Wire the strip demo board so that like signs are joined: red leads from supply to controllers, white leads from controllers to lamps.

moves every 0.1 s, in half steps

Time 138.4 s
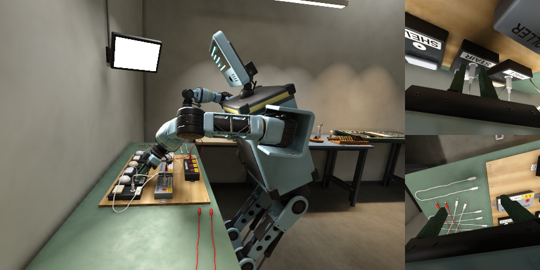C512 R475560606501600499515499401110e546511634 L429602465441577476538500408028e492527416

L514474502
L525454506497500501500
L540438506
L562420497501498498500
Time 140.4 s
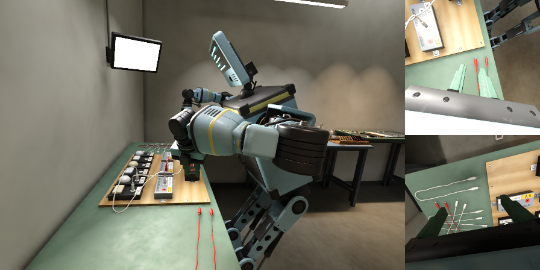C512 R475560606500600499515499401110e546511634 L496573415513590542595501469028e555527348

L537542457545466491500
L528560471542468494500
L520574483537472495500
L511576493524482497500
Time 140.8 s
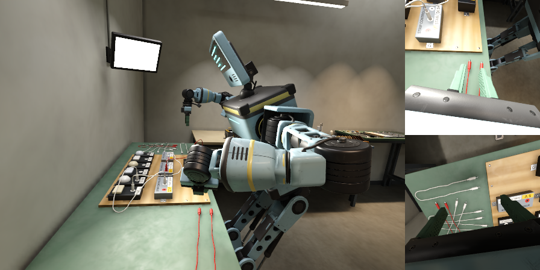C512 R475560606500600499515499401110e546511634 L503586407503568573600500496028e574533346

L504568501511492499500
L501550504
L501532504
L501514503
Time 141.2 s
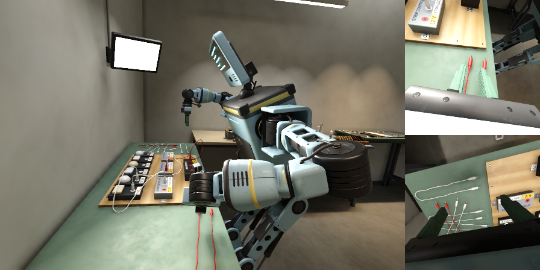C512 R474560606501600499515499401110e546511634 L504596407501565576600500499028e573535346

hold
hold
hold
L499504510
